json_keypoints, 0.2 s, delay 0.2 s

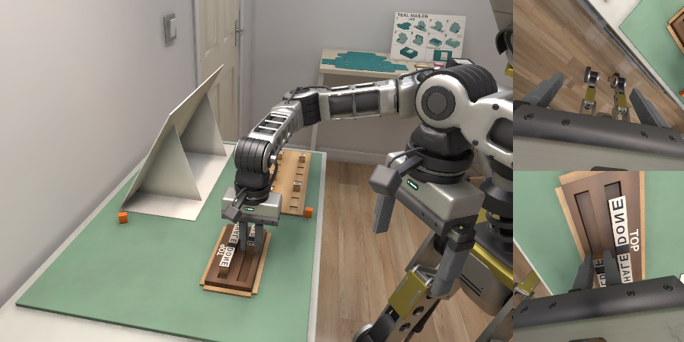R 496 -155 41, 0 0 -100, 87 -50 0, 17. L 381 135 237, 0 0 -100, 0 -100 0, 110. Base. Camera 703 431 570, -30 -82 -49, -95 32 3
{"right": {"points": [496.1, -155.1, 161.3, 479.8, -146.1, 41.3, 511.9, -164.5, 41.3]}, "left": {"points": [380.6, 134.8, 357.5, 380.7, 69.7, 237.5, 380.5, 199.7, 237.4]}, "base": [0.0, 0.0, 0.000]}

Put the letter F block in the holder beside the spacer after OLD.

{"right": {"points": [495.6, -155.4, 164.3, 474.1, -143.3, 44.3, 516.6, -167.8, 44.3]}, "left": {"points": [380.8, 134.9, 357.3, 380.9, 69.8, 237.3, 380.7, 199.8, 237.2]}, "base": [-0.1, 0.0, 0.000]}
